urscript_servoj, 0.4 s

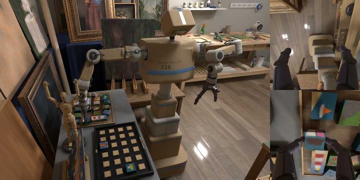R joints 39 96 -99 79 -30 14 -99, 105 -681 782, 1 0 -100, -100 0 -1, 46, tips 0 -31 146, 0 31 147. L joints 111 7 -101 88 -83 20 -100, 395 104 1023, 0 0 -100, 0 -100 0, 126, tips 0 75 146, 0 -74 147. Torso joints 532. Base. Camera 1184 -592 1648, -83 23 -50, 25 97 2
servoj([0.6890, 1.6815, -1.7355, 1.3734, -0.5211, 0.2517, -1.7332]) # right
rq_move(163) # right
set_thumb([0.000, -0.031, 0.146]) # right
set_index([0.000, 0.031, 0.147]) # right
servoj([1.9309, 0.1292, -1.7595, 1.5346, -1.4404, 0.3474, -1.7460]) # left
rq_move(0) # left
set_thumb([0.000, 0.075, 0.146]) # left
set_index([0.000, -0.074, 0.147]) # left
set_torso([0.532])
set_base([0.000, 0.000, 0.0000])

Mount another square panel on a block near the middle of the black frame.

servoj([0.7312, 1.7833, -1.6005, 1.6075, -0.6876, 0.1265, -1.6818]) # right
rq_move(193) # right
set_thumb([0.000, -0.022, 0.144]) # right
set_index([0.000, 0.018, 0.144]) # right
servoj([1.9307, 0.1294, -1.7599, 1.5337, -1.4401, 0.3475, -1.7470]) # left
set_base([0.000, 0.000, -0.0005])
